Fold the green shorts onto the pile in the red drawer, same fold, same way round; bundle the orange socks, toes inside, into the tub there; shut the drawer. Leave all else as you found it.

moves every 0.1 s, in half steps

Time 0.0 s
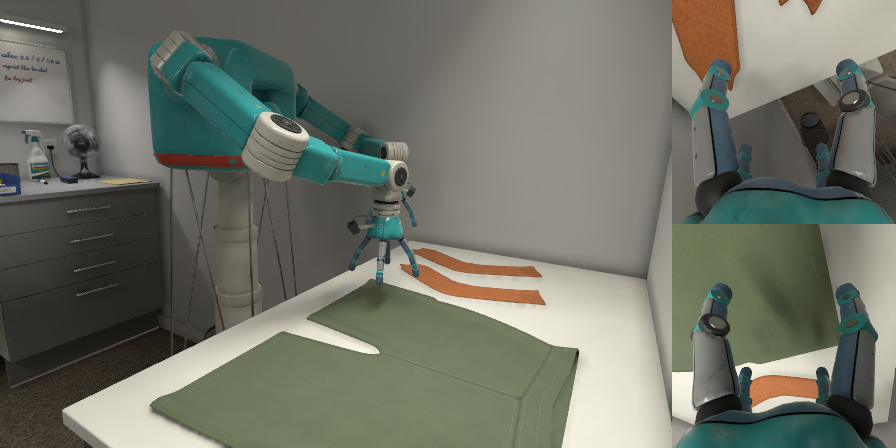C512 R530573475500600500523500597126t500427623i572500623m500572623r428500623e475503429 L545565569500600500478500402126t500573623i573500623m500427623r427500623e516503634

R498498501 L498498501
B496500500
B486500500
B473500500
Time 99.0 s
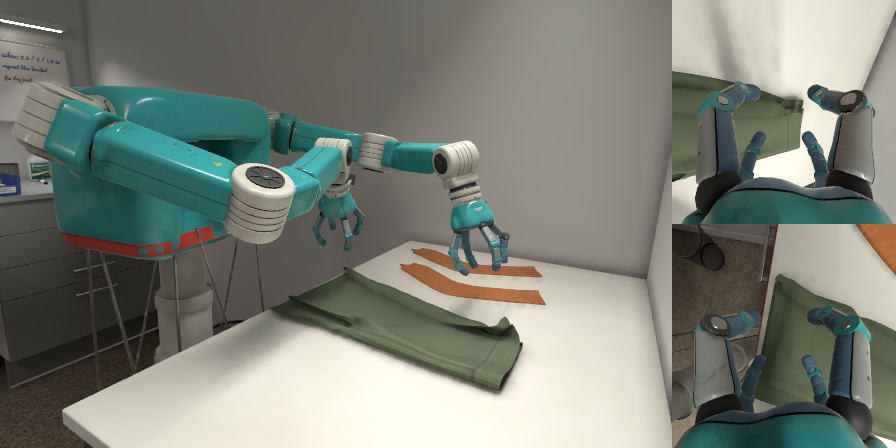C512 R504557487508591541540535415072t500457623i543500623m500542624r458500623e473523399 L576559446528594481594476523072t500543623i542500623m500457623r458500623e527509520

R503504492496488498500t500481500i519500500m500519500r481500500 L494504508503502503500t500509500m500491500r491500500
R505506488495484497500 L493506511503504503500
R507510484493478495500 L492508515501504504500
R509512479493474495500e505488493 L489510518502506506500
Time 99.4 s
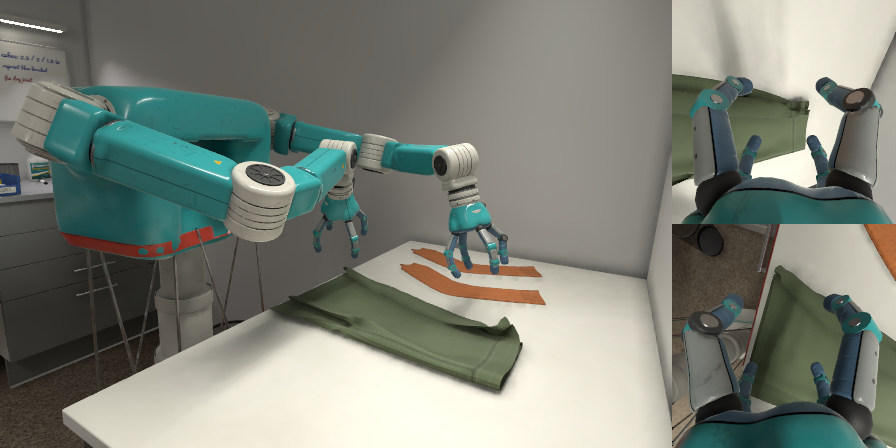C512 R505559484505592539550531419108t500439623i561500624m500560624r440500623e473522398 L575561448525595482595478521089t500551623i551500623m500449623r449500623e527510522

R510514478490470495500 L490512519504508507500i501500500
R510516475490468495500 L490512519504506507500
R510516475490468495500 L487512519504506507500
R510516475489468493500 L486512520505508506500e502498511
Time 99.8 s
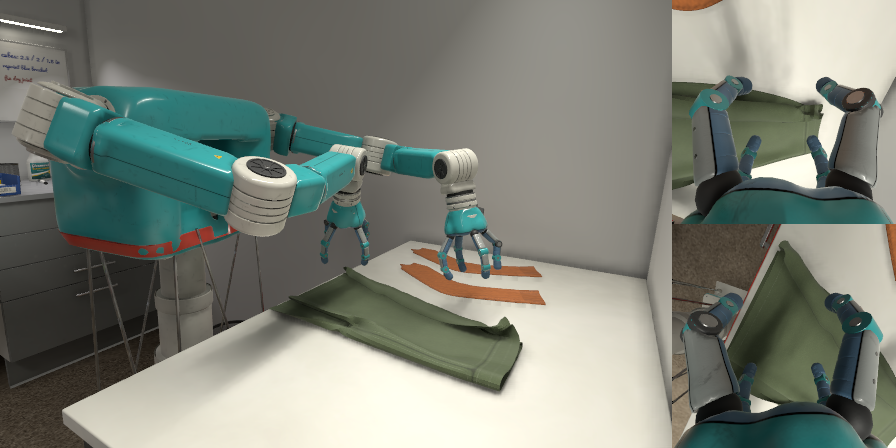C512 R508562479500594533569524432109t500438623i561500623m500561624r439500623e474520397 L573564452519597484597483515089t500551623i551500623m500449623r449500623e527511524

R509516477489468493500 L487512522505508506500
R509516477490468495500 L488512520504506507500
R512514477490468495500 L487514519504506507500
R512514477489468493500 L487514519504508507500
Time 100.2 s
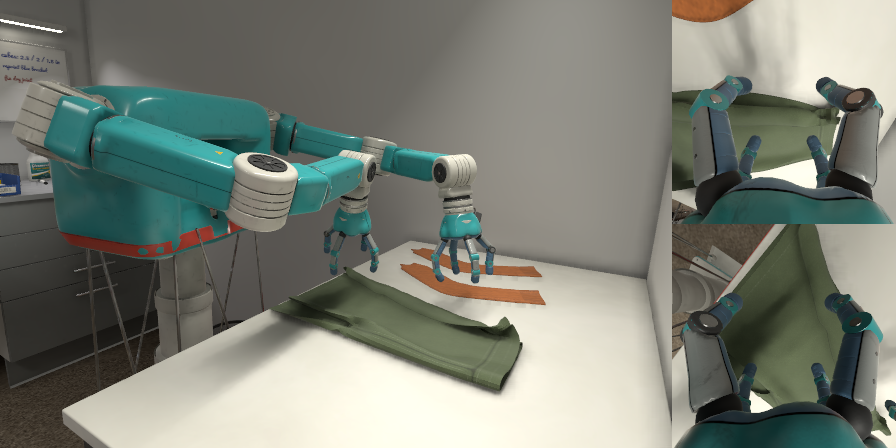C512 R510566473497597526584516449109t500438623i561500623m500561624r439500623e474518397 L570568457513598486599488510089t500551623i551500623m500449623r449500623e528512527

R509516477489468493500 L488514520504508507500
R509516477490468495500 L488512520504508507500
R510516475490468495500 L488512520505506506500
R512516477489468493500 L487514519505506506500
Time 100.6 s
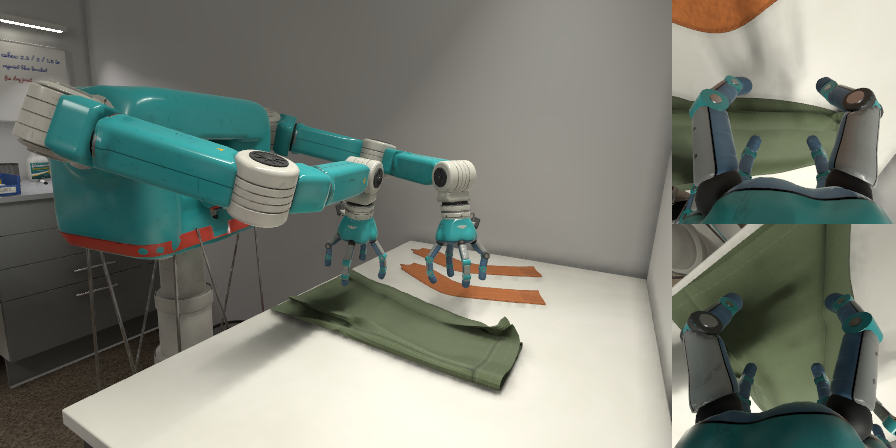C512 R513571468496598517595509470109t500438623i561500623m500561624r439500623e475517398 L568571461507599489600493504089t500551623i551500623m500449623r449500623e527513529

R512514477489468493500 L487514519504508507500
R509514477490468495500 L487512519504508507500
R509516477490468495500 L488512520505506506500
R510516475490468495500 L487514519505506506500
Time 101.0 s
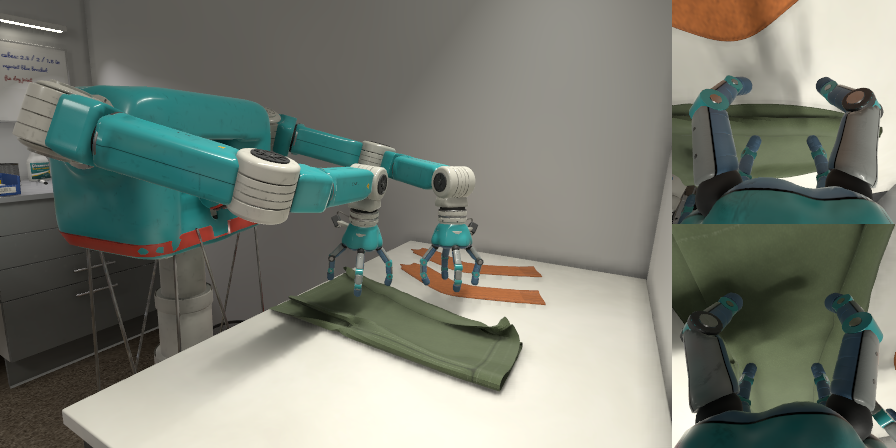C512 R515575462497600509600504494109t500438623i561500623m500561624r439500623e475516398 L565575465502600492600498498089t500551623i551500623m500449623r449500623e527515531

R509514477490470495500 L487512519504508507500
R509512479492472494500 L489510518504506507500
R507510484493476495500 L492508515504504505500
R504508486495482497500 L493508511503504503500
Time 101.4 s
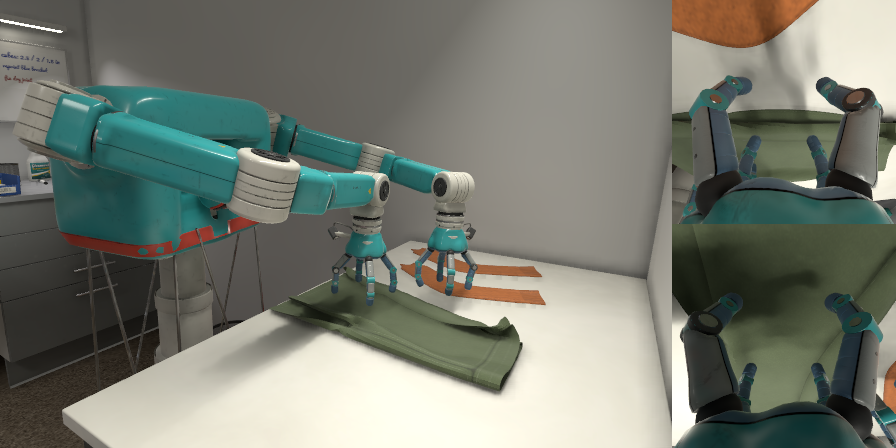C512 R518578457499600502599501515109t500438623i561500623m500561624r439500623e475516398 L563578469496600495600503494089t500551623i551500623m500449623r449500623e527516532

R502504490495488497500 L494504508501504504500
R500502494496492498500 L495502507
hold
hold
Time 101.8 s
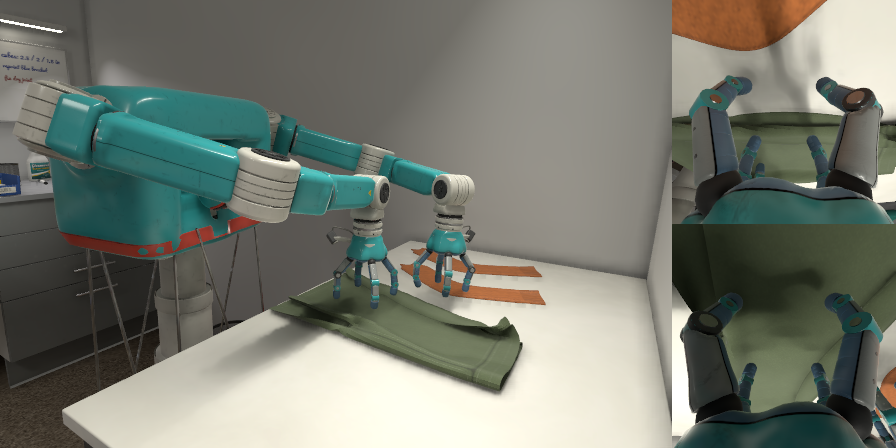C512 R518579456500600500598500521109t500438623i561500623m500561624r439500623e475516398 L563579470494600495600505492089t500551623i551500623m500449623r449500623e527517533

hold
R498502501 L500500500
R500504503 L500506500
R500508503 L500512503
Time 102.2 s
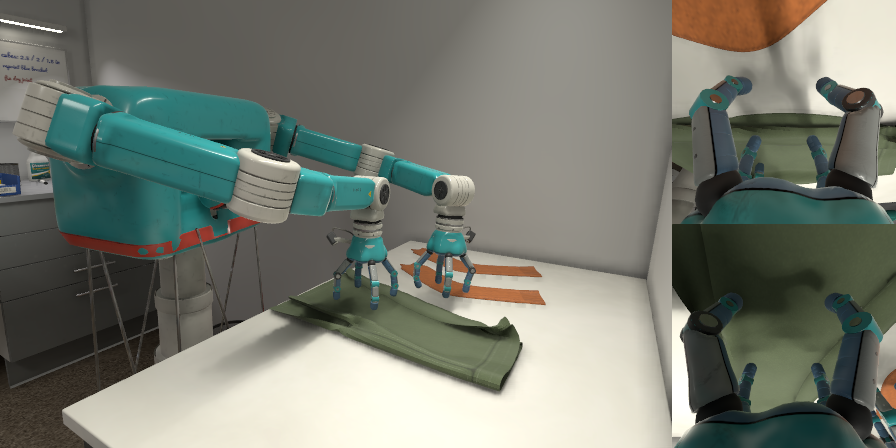C512 R518580456500600500598500521109t500438623i561500623m500561624r439500623e475516398 L563580470494600495600505492089t500551623i551500623m500449623r449500623e527517533

R500512503 L500516503502500499500
R500514503 L500518503
R500514503 L501518502
R501510502 L501514502499502498500
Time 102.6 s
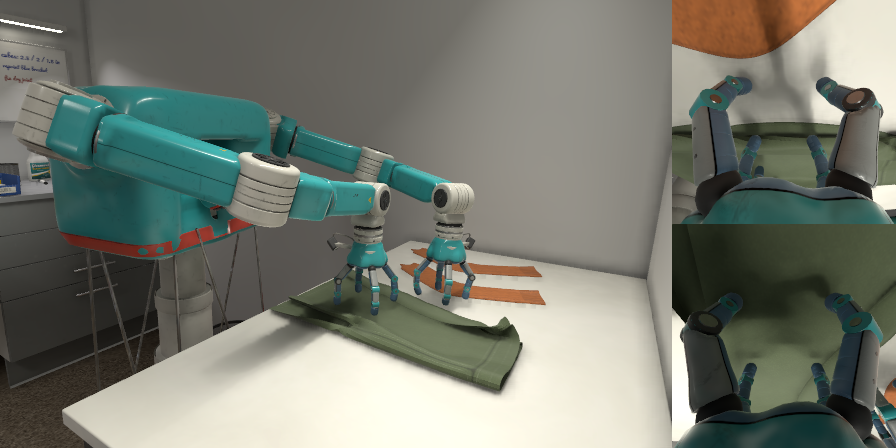C512 R519583456500600500598500521109t500438623i561500623m500561624r439500623e475518400 L563584471495600496600505492089t500551623i551500623m500449623r449500623e526519532

R500506503 L498508501
L498502501
hold
hold
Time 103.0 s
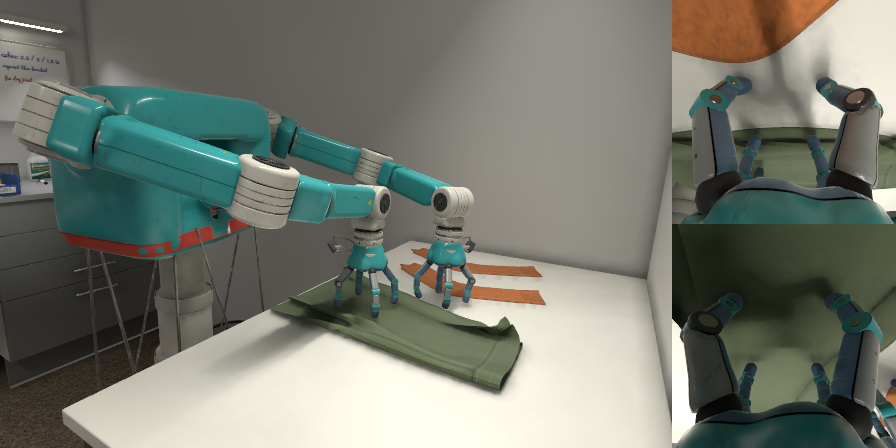C512 R519584457500600500598500521109t500438623i561500623m500561624r439500623e474519400 L564586471495600496600504491089t500551623i551500623m500449623r449500623e526520532

hold
L497498500
L497502500
L497504500
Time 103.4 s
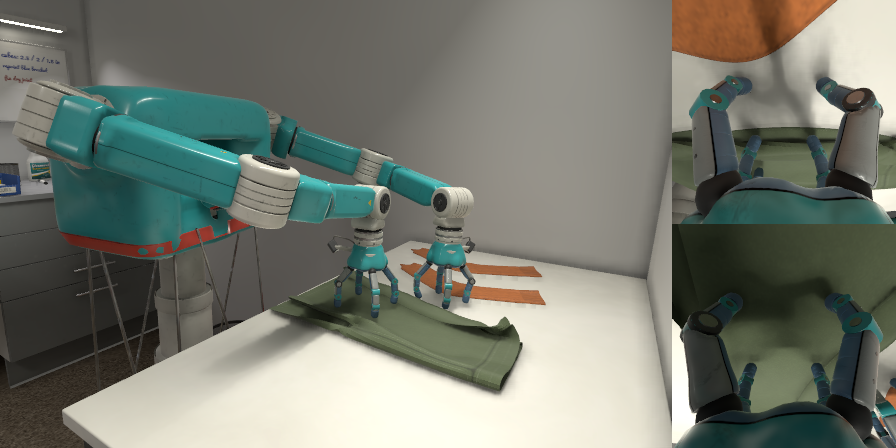C512 R519584457500600500598500521109t500438623i561500623m500561624r439500623e474518400 L563586471495600495600504491089t500551623i551500623m500449623r449500623e526520532

L498502501
L498502501
L498502501
L500504500
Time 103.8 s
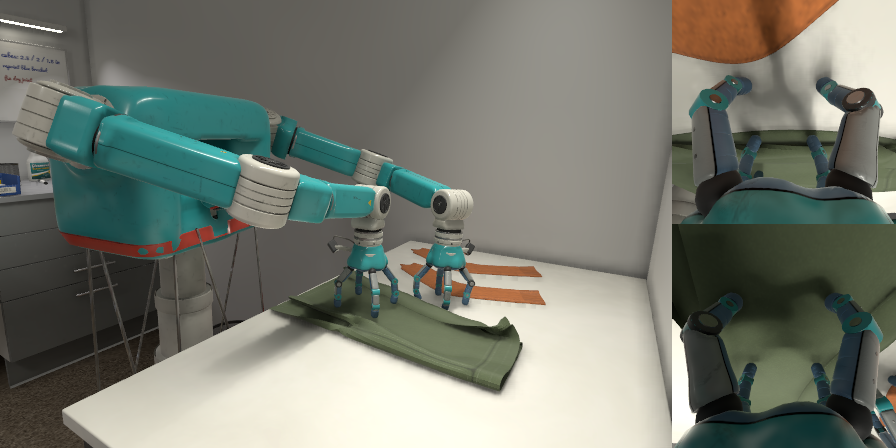C512 R519584457500600500598500521109t500438623i561500623m500561624r439500623e474518400 L563587471495600496600504491089t500551623i551500623m500449623r449500623e525521532

hold
L498504501
L498502501
hold
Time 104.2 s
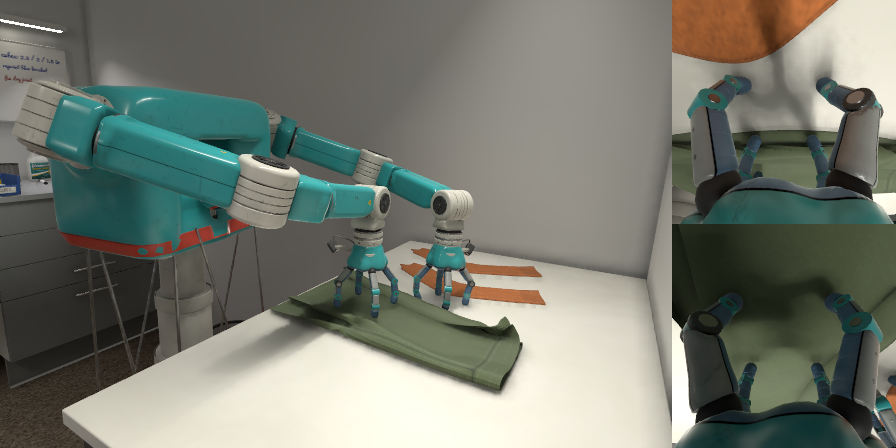C512 R519584457500600500598500521109t500438623i561500623m500561624r439500623e474518400 L563588471496600496600504491089t500551623i552500623m500449623r449500623e525521531

hold
hold
R500498500
R500500500
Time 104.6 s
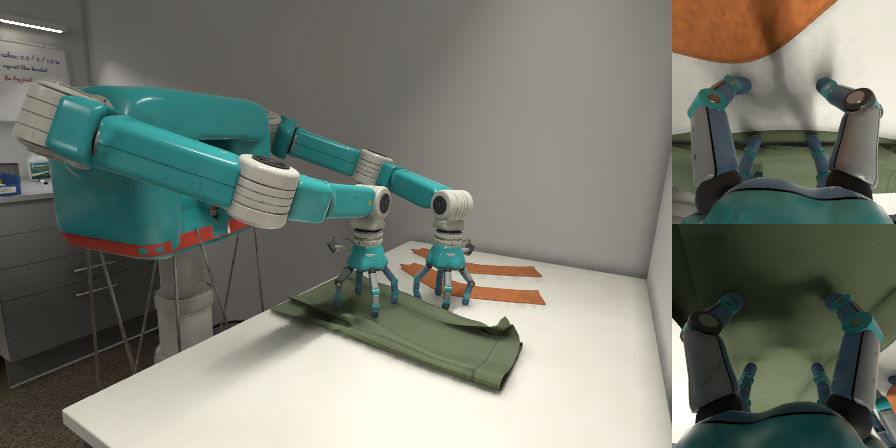C512 R519584457500600500598500521109t500438623i561500623m500561624r439500623e474519400 L563588471496600496600504491089t500551623i552500623m500449623r449500623e525521531

L498504501
R498500501
R498500501 L498502501
hold
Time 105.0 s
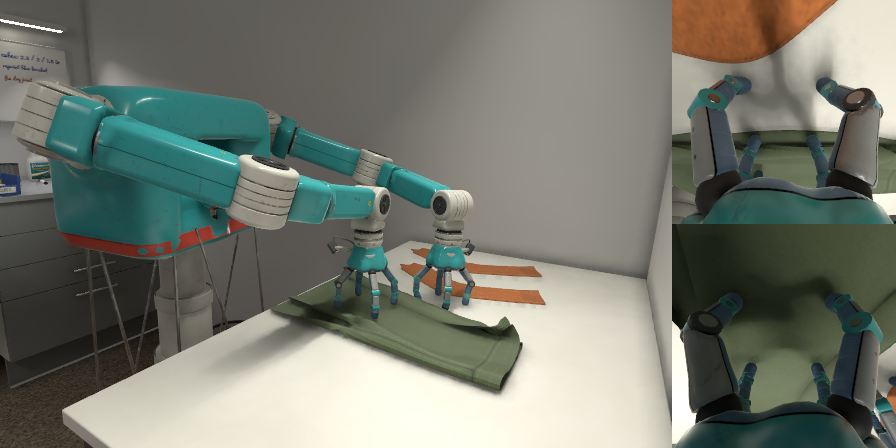C512 R519585457500600500598500521109t500438623i561500623m500561624r439500623e474519401 L563588471496600496600504491089t500551623i552500623m500449623r449500623e525521531

R500500500
hold
R498500501 L498504501i499500501
R498500501
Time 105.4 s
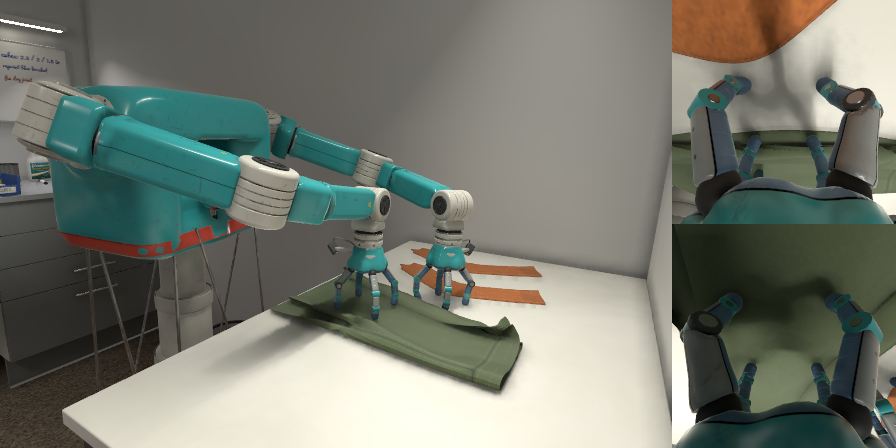C512 R519585457500600500598500521109t500438623i561500623m500561624r439500623e474519401 L563588471496600496600504491089t500551623i552500623m500449623r449500623e525521531

L498502501
R499500498
R496500495 L498504501
R495500494
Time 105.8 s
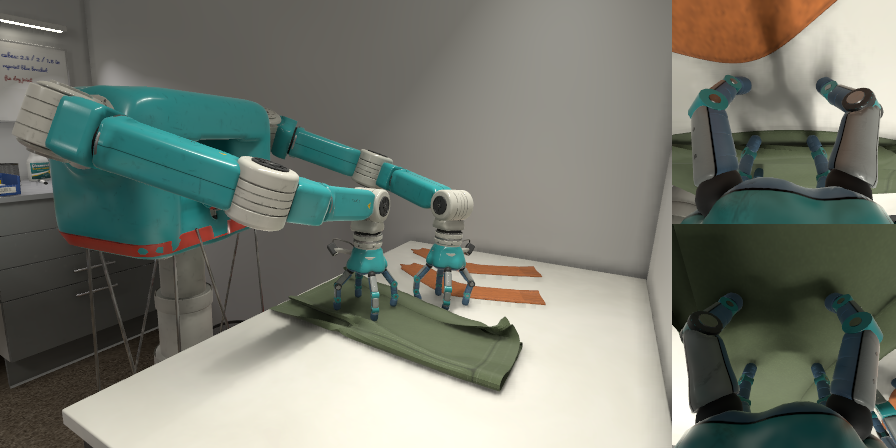C512 R519586456500600500598500521109t500438623i561500623m500561624r439500623e474519400 L563588471496600496600504491089t500551623i552500623m500449623r449500623e525521531

R495500491 L498502501
R494500490 L498502501498500501500
R492500488 L498504501
R491500487 Li499500500
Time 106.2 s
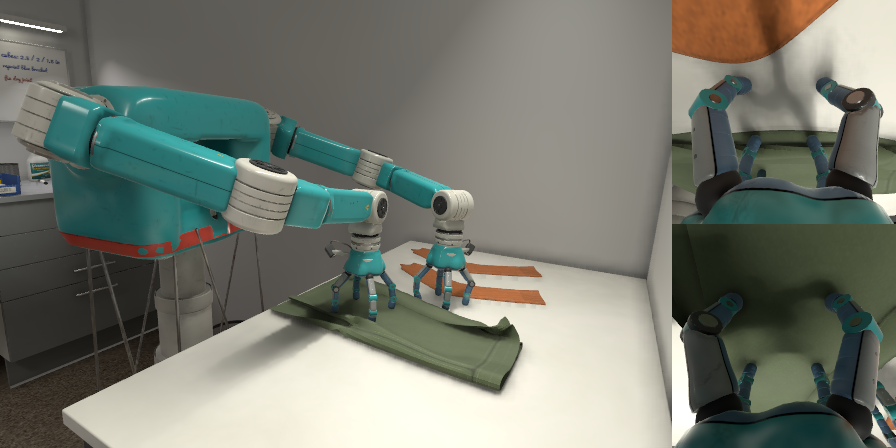C512 R517586454500600500598500521109t500438623i561500623m500561624r439500623e474520397 L563588471495600497600504491089t500551623i552500623m500449623r449500623e525521531

R490500488 L498502501
R490500488
R491500487 L498502501
R491500487 L498504501
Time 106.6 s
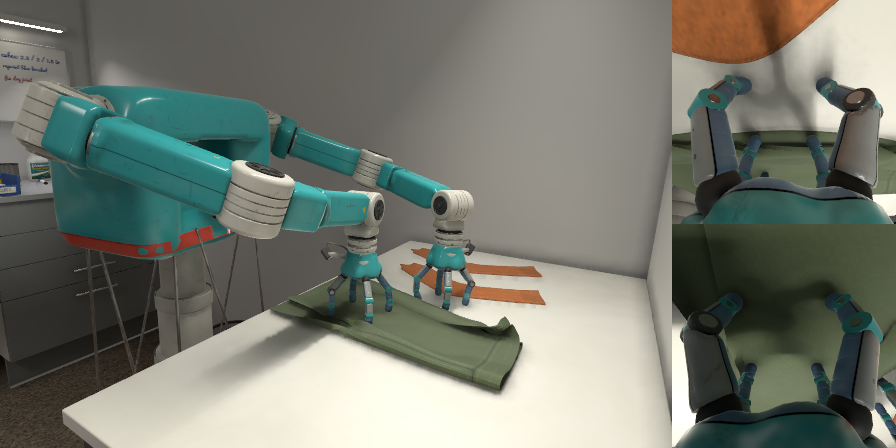C512 R515587451500600500598500521109t500438623i561500623m500561624r439500623e473521393 L563588471495600497600504491089t500551623i552500623m500449623r449500623e525521531

R492500488
R493500492
R495500494r499500500 Li499500501
R496500495
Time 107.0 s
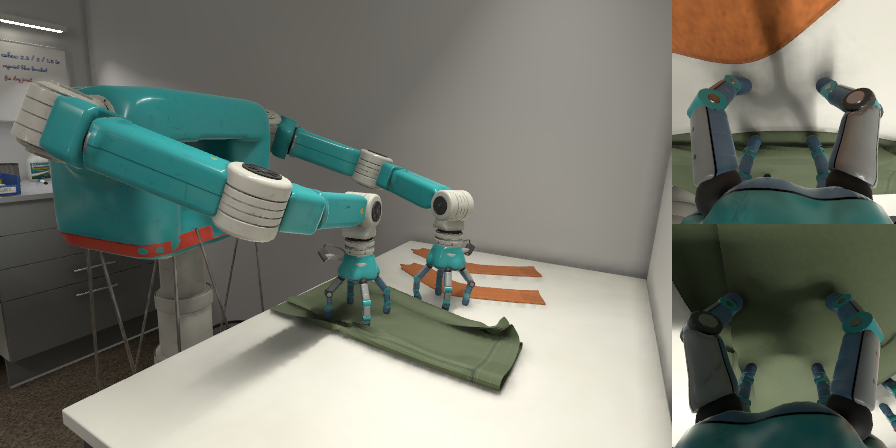C512 R514587449500600500598500521110t500438623i562500623m500562623r439500623e473521391 L563588471495600497600504491089t500551623i552500623m500449623r449500623e525521531

R497500497
hold
hold
Rm500500499
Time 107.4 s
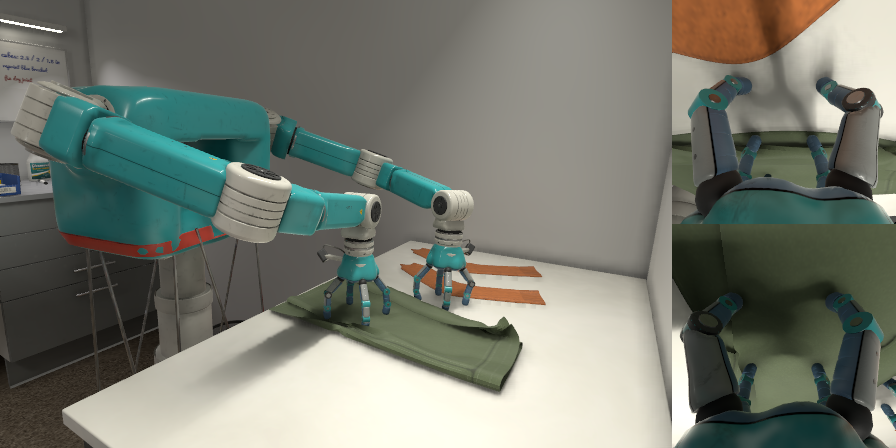C512 R514587449500600500598500521110t500438623i562500623m500562623r439500623e472521390 L563588471495600497600504491089t500551623i551500623m500449623r449500623e525521531

R499500498
R499502498r498500499
hold
hold
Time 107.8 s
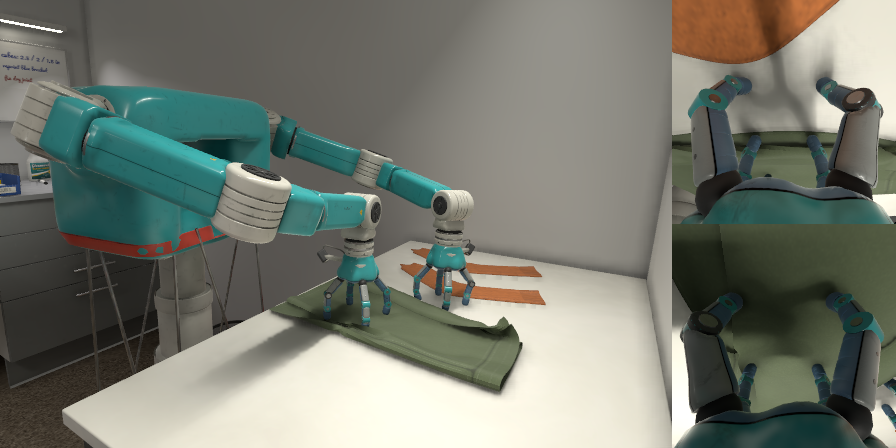C512 R514587449500600500598500521110t500438623i562500623m500562622r439500623e472521390 L563588471495600497600504491089t500551623i552500623m500449623r449500623e525521531

R498502501i499500500m500500501
hold
R499502498
R499504498
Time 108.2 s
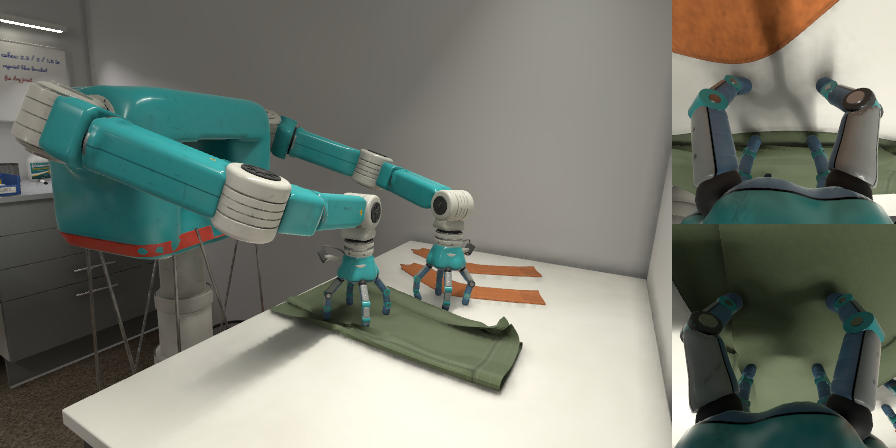C512 R514588449500600500598500521110t500438623i562500623m500562623r439500623e472521390 L563588471495600497600504491089t500551623i552500623m500449623r449500623e525521531

Ri499500500r498500500
Rt500500501 Li500500501
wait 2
Rr498500500 L498496501t500508500i509500501m500491500r491500500
Ri498500500 L498488501495500504500t500517500i520500500m500483500r483500500
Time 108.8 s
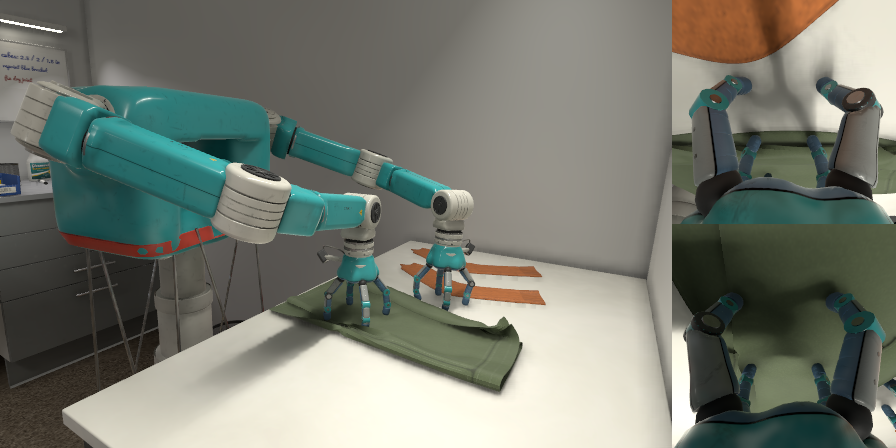C512 R514588449500600500598500521110t500438624i562500623m500562623r439500623e472521390 L563587471495600497600504491092t500553623i553500624m500447623r447500623e525520531

L497474500494498505500t500514500i523500498m500483500r483500500
R499502498 L497464500494498505500i512500499
Rt500500499i498500501 L495462497492498507500t500504500i502500499
Rm500499500 L491468492491498508500i497500500m500499500r499500500
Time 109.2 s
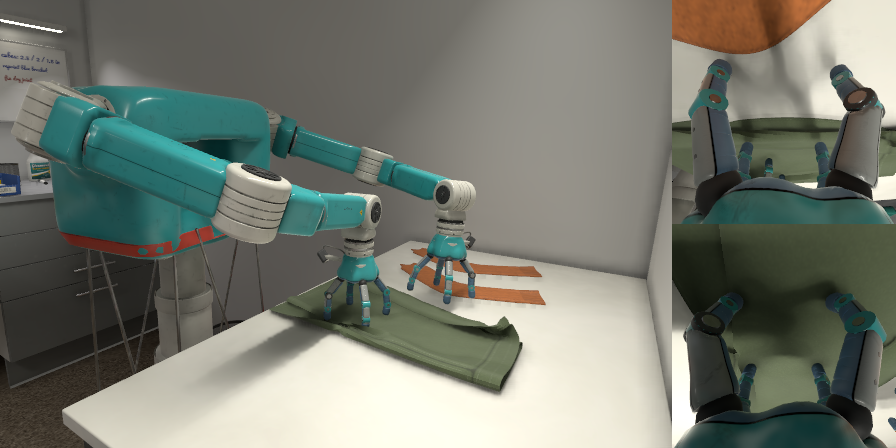C512 R514588449500600500598500521110t500438624i562500623m500562623r439500623e472521390 L563581470491599492599508492123t500567623i572500623m500431623r431500623e526519533

L483476486494498508500
L473484478494498508500
L463488466492500507500
L456492461494500505500
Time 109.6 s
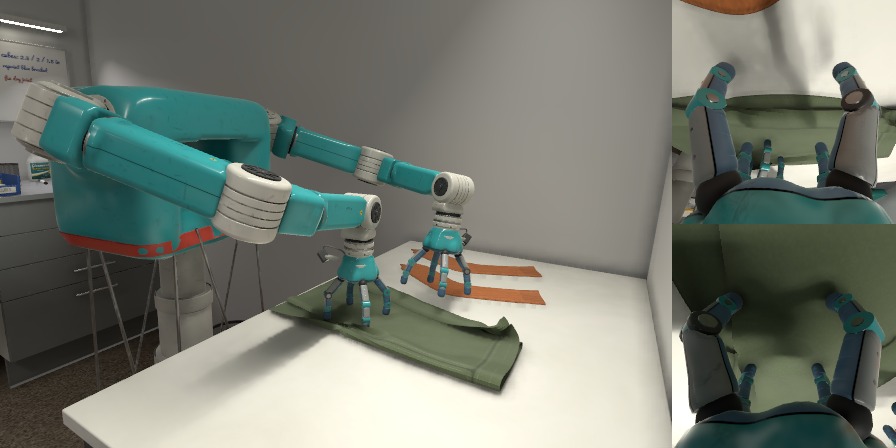C512 R514588449500600500598500521110t500438623i562500623m500562623r438500623e472521390 L557578465486598486599514493125t500569623i569500623m500431623r431500623e526519533

Ri498500501 L451492455495500507500
L449492449495500507500
L447492448494500505500
Rt500500501 L447492451494500505500
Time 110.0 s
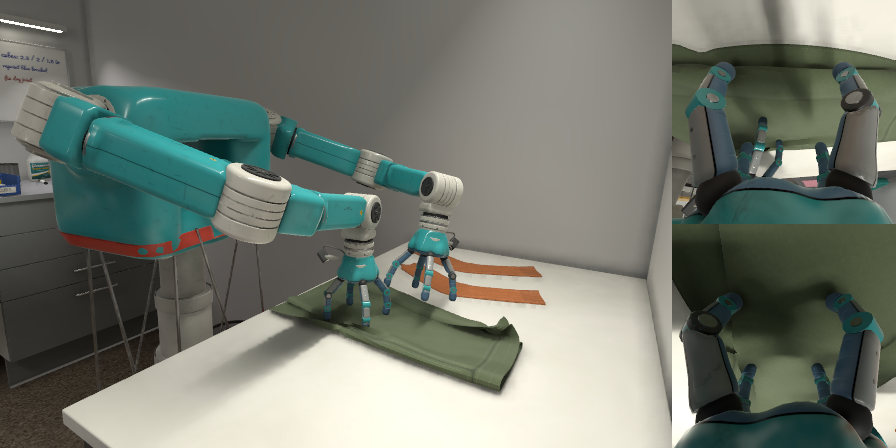C512 R514588449500600500598500521110t500438623i562500623m500562623r438500623e472521390 L546577455481597483598518492125t500569623i569500623m500431623r431500623e525521529

L450492454495500507500
Rm500501500 L451492449494500508500
R498502510500498500500 L457492450491498508500m500492498e498504476
R500500516m500502499 L460494453491496508500m500488497
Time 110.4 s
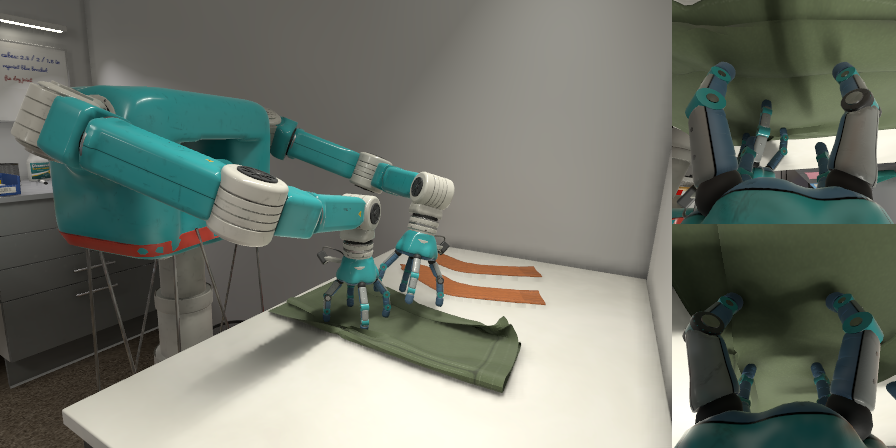C512 R514588446501600501598498518108t500438624i562500623m500560624r438500623e471522387 L539576449476595481597522489113t500569623i569500623m500443626r431500623e524522526

L466500458492494507500m500483495
R501498523i498500500 L470508462494492505500m500478493
R502498524m500504498r497500500 L474522467m500475492
R502498524i500500499m500504498r498500500 L485530473m500479492
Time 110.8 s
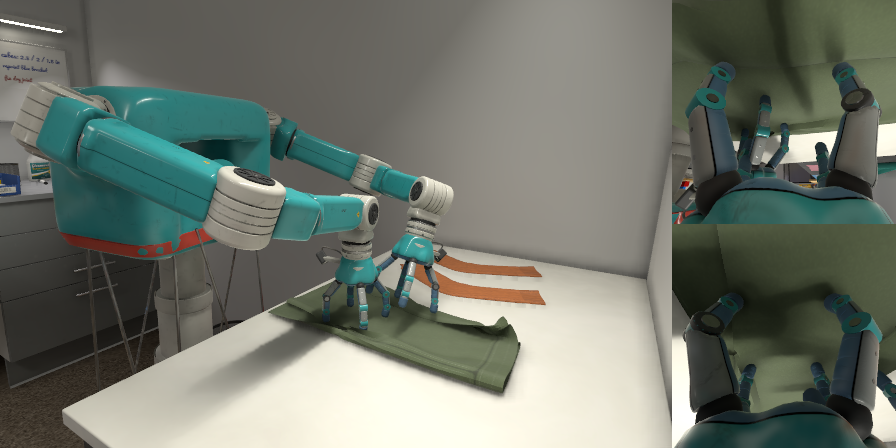C512 R513587446502600503599497517108t500439624i560500624m500560623r438500623e471522385 L536578446472593477596525486122t500569624i569500623m500433624r431500623e524524525

R502496524t500500499m500504498 L483528477m500484493
Ri501500500 L485522479m500492496
L486514480m500499500
R504496520t500499500i501500500m500502500r500500501 L487508485m500505503
